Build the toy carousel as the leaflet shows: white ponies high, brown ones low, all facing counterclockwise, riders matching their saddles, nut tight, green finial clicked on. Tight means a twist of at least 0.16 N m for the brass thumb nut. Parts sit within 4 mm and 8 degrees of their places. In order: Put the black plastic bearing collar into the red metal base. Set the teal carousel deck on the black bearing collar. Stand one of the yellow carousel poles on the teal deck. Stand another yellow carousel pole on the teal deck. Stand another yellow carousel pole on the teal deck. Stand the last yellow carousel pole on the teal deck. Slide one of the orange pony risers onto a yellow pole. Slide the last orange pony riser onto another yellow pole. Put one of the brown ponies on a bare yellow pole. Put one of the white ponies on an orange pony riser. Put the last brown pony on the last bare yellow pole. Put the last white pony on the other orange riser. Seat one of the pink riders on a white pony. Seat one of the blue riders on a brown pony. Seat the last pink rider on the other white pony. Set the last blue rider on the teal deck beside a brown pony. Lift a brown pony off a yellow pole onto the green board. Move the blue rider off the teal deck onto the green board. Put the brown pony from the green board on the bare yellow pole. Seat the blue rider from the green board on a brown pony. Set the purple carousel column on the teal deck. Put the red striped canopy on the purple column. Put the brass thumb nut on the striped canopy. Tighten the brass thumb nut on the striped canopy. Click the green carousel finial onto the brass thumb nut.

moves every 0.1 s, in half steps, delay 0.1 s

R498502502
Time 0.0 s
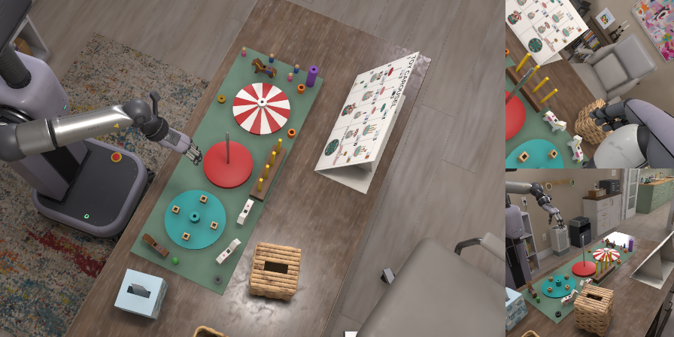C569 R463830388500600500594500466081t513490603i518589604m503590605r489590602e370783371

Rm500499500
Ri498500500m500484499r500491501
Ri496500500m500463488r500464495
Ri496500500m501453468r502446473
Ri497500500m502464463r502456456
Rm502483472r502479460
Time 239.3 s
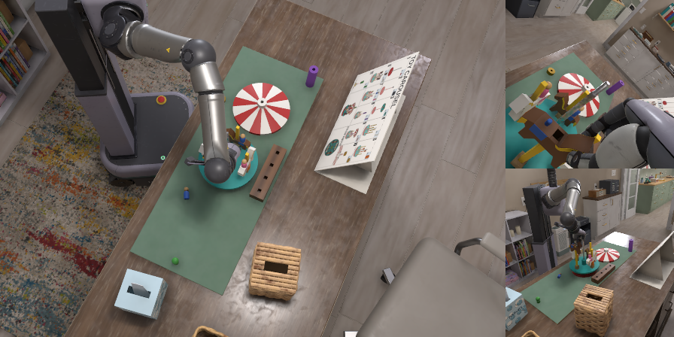C569 R492859393490599503545501589008t513523604i513551605m506538553r492536547e475789435

R500512504
R500510502
R500510502
R498506502
hold
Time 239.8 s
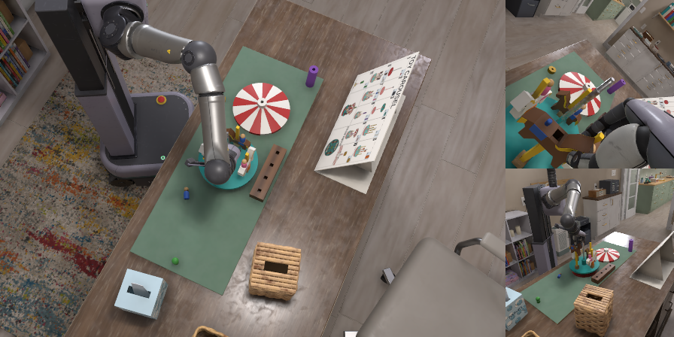C569 R492861393490599504545501589008t513523604i513551605m506538553r492536547e475790435

hold
hold
R500510502
R500522502
R500536502
R500544502
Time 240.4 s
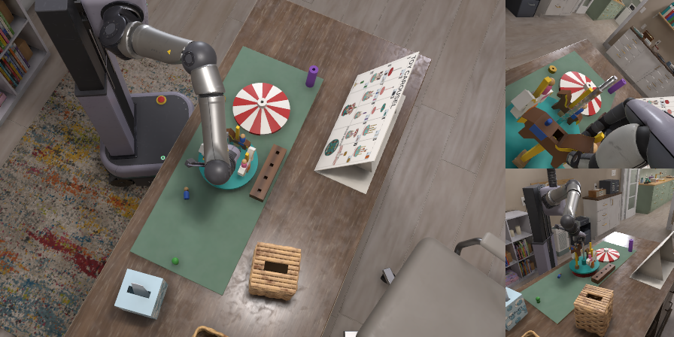C569 R492863393490599504545501589008t513523604i513551605m506538553r492536547e475791435

R498554502
R498562502
R498568502
R500568502498498498500
R498564502
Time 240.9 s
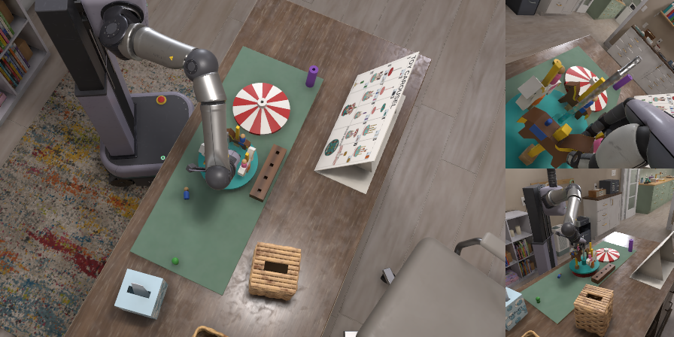C569 R492873393490599504545501589008t513523604i513551605m506538553r492536547e476796432

R498558502
R500550502
R498542502
R498532502
R500524502
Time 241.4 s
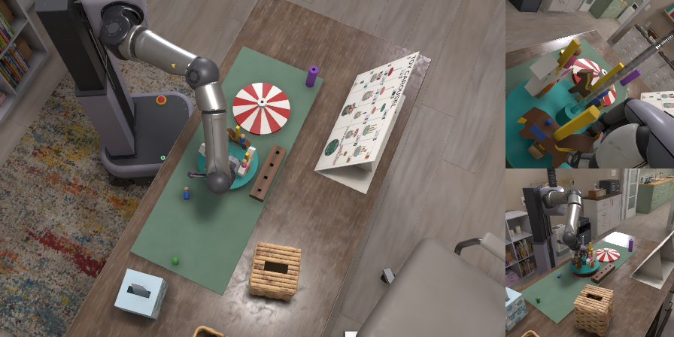C569 R492884393490599503544502590008t513523604i513551605m506538553r492536547e477803430

hold
R500508500
hold
hold
hold
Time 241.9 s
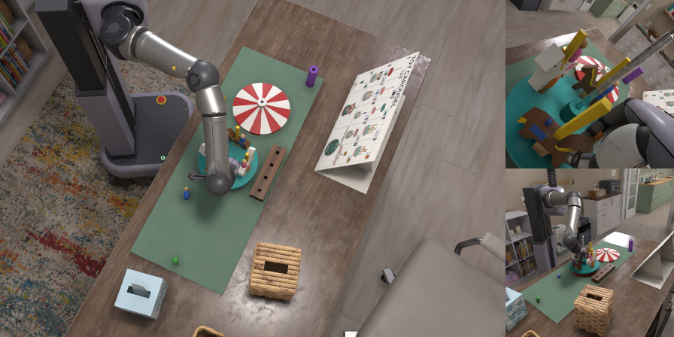C569 R492887393490600503544502590008t513523604i513551605m506538553r492536547e477805430

R498500502t502512497i502490497
R498498502t501504499i501497499
Rt500499500i500501500
R500492502t499498500i499502500
R500472502t499496500i499502500
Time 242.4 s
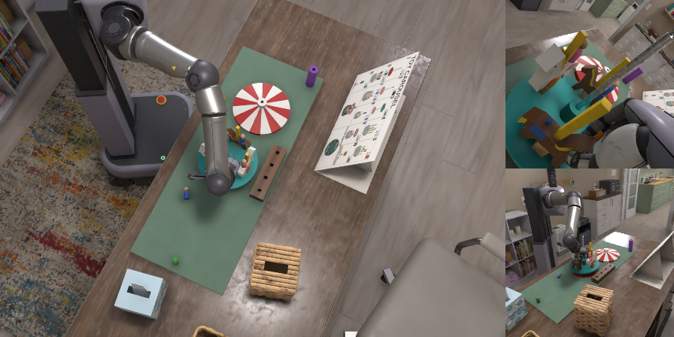C569 R492887393490600503544502590010t513522605i513553606m506538553r492536547e477805430

R500448502500502500500t500496500i500504500
R494422502496512496500t500490500i500512500m500498503r500499504
R488406501493524488500t500493500m500499503e486408525
R470396496487540479500m499499507r500499504
R448396491482552473500r500499504
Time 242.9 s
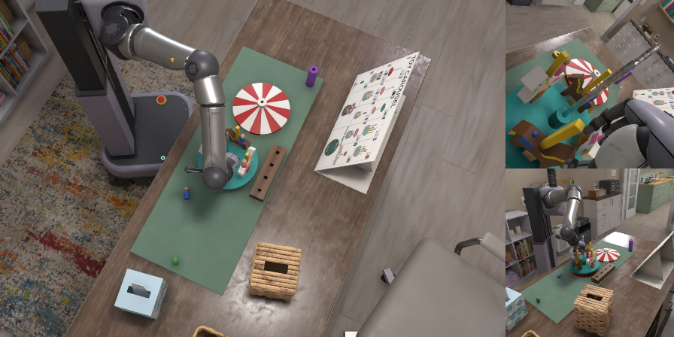C569 R492875393494600501550502586024t513514605i513564606m506537555r492535550e477797432

R419416483478560471500m500500505r500499504
R397446480474564470500m500500503r500499504
R383486475472566472500
R383522475467568476500
R395558478465566480500
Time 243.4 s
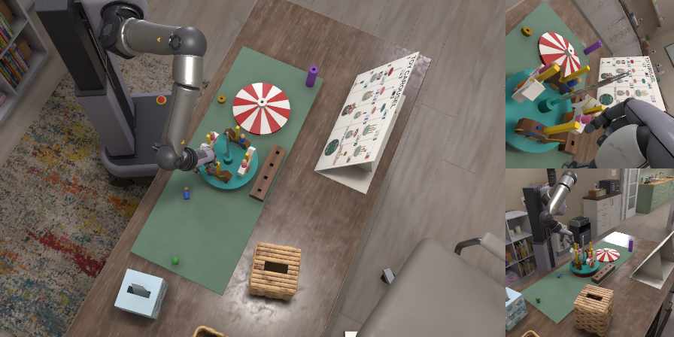C569 R476862388511598484581501559026t513513605i513565606m505536562r492534555e470778437

R413586483463566484500
R436608490463564488500
R454622495465562490500
R472628500472548496500
R482628501482532499500
